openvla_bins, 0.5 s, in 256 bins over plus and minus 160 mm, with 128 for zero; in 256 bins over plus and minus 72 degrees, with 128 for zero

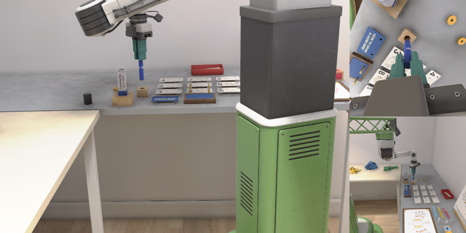R -127 -222 1758, 3 94 33, -70 -21 68, 15. Base. Camera 509, -4 -94 -33

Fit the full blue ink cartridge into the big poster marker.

106 80 82 127 120 125 0 128 128 128
